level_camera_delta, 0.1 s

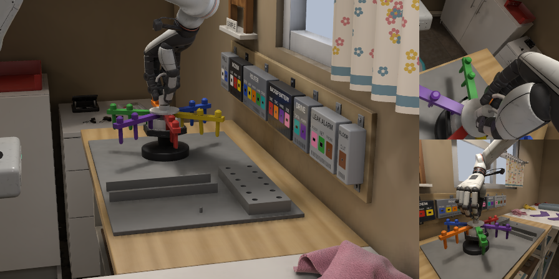R -127 405 1818, 0 100 0, -62 0 79, 21, tips 21 43 176, 30 84 178, 5 87 178, -17 81 173, -39 84 155. Base. Camera 583, 0 28 96, 100 0 0

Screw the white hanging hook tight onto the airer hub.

R500503500500502500485t500511497i500494498m501496499l500500500
